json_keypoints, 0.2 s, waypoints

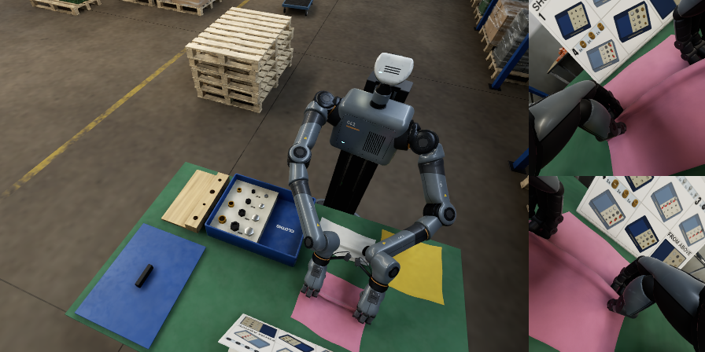R 691 75 857, 1 0 -100, 100 9 1, 16, tips 16 30 124, 25 63 125, 6 62 124, -14 62 121. L 678 254 857, 2 0 -100, -100 -10 -2, 16, tips 17 -32 124, 25 -67 126, 6 -62 125, -14 -60 121. Base. Camera 1148 80 1985, -58 -31 -76, -51 86 3
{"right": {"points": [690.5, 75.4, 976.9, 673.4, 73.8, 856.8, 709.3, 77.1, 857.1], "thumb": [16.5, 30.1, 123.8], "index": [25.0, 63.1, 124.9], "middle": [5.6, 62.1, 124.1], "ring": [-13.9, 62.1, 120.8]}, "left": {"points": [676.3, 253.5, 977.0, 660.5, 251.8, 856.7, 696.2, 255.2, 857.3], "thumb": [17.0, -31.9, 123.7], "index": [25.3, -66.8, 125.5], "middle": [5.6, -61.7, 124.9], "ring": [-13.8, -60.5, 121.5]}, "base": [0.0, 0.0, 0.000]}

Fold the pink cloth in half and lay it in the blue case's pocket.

{"right": {"points": [689.2, 76.2, 973.7, 676.2, 74.0, 853.6, 705.4, 76.9, 853.9], "thumb": [16.5, 36.1, 123.8], "index": [25.2, 64.0, 124.2], "middle": [5.6, 58.1, 125.1], "ring": [-13.9, 57.1, 120.8]}, "left": {"points": [676.5, 252.9, 971.9, 663.4, 252.0, 851.8, 691.3, 254.6, 852.0], "thumb": [17.0, -36.9, 123.7], "index": [25.4, -63.9, 125.0], "middle": [5.6, -55.7, 124.9], "ring": [-12.8, -54.5, 120.5]}}
